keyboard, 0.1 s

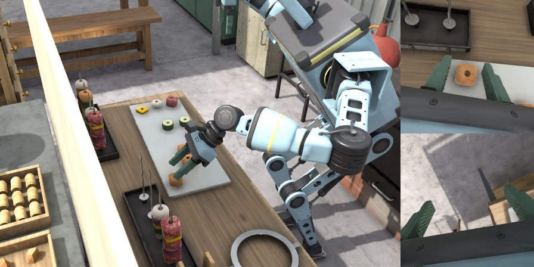R 108 612 1542, 0 100 0, 20 0 -98, 110. L -51 775 891, -69 70 -18, -25 0 97, 49. Base. Camera 848, 1 59 81, 100 -2 0

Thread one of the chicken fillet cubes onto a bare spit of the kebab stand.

L> f2 w1
